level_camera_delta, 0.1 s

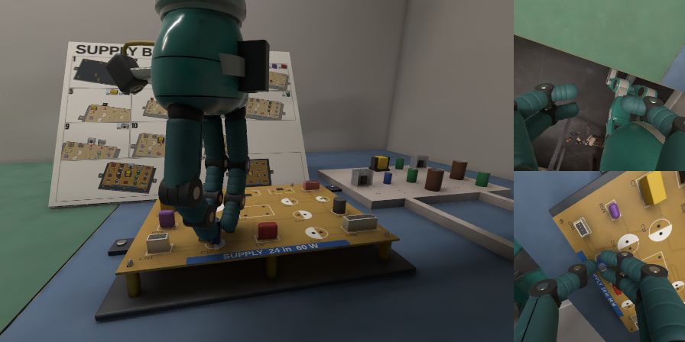R -38 90 182, 0 100 0, 25 0 97, 2, tips 0 -11 145, 12 9 146, -12 8 147. L -355 -54 17, -1 100 0, 89 1 46, 43, tips 0 31 130, 12 -29 130, -12 -29 131. Base. Head -11 15. Camera 149, 0 26 97, 100 0 0

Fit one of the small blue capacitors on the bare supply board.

R500503500500500500498t500503499i500499499m500497499 L500500500500500500499t500500500i500500500m500500500 B500500500 E499500
